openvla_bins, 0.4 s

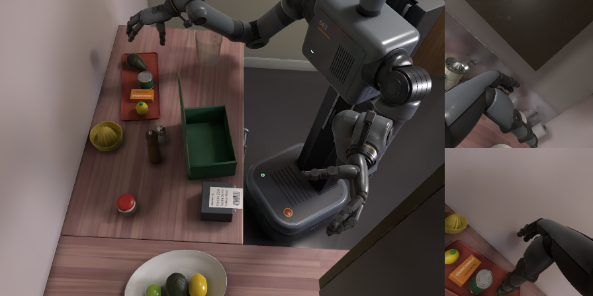R -262 -378 1298, -34 53 77, -93 -8 -36, 94, tips 17 -9 123, 29 101 125, 6 102 125, -18 102 121. L 198 105 760, -93 34 -12, -36 -81 47, 96, tips 17 13 122, 29 -106 123, 6 -107 125, -18 -107 121. Base. Camera 1135, 5 -54 -84

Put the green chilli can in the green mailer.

110 169 183 129 126 127 244 128 129 129 128 128 128 128 128 128 128 127 128 128 128 128 128 128 128 255 128 128 128 128 128 128 128 128 128 128 128 128 128 128 128
